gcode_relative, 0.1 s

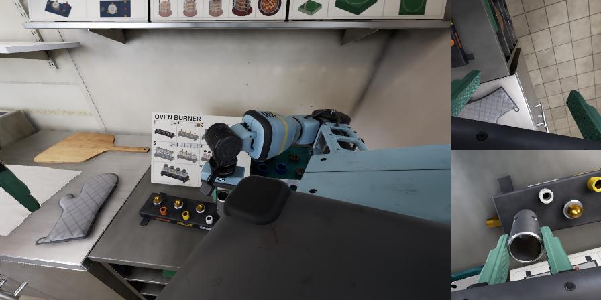R 306 -327 123, 0 0 -100, 92 40 0, 38. L 431 31 341, 0 0 -100, 0 100 0, 110. Base. Head -55 36. Camera 120 -72 537, 46 -66 -59, -82 -57 0

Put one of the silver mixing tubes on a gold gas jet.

T1 G91 G1 X-0.1 Y-0.3 Z-0.6 A0.0 B0.0 C0.0 S28.3
